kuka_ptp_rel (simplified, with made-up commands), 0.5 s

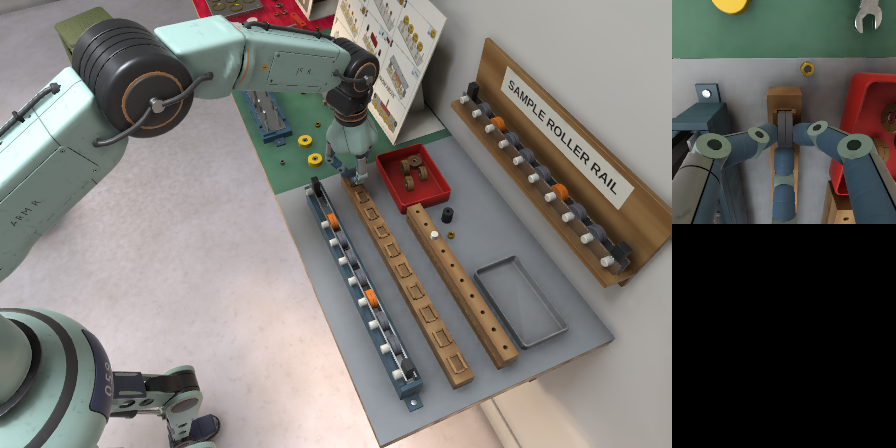R joints -17 54 59 -3 59 49, 611 187 63, 0 0 -100, 85 -52 0, 12, tips 0 -13 147, 13 8 147, -12 7 146. Torso joints 272. Base. Camera 363 -402 778, 19 55 -81, 92 -39 -5

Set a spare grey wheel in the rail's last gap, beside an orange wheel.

PTP_REL {A1 -0.04, A2 -1.21, A3 0.01, A4 0.03, A5 1.20, A6 -0.03}
GRIP(0.0)
SET_thumb({thumb_x 0.0, thumb_y 0.3, thumb_z -0.1})
SET_index({index_x 1.5, index_y -1.1, index_z -0.1})
SET_middle({middle_x -2.7, middle_y 1.7, middle_z 1.3})
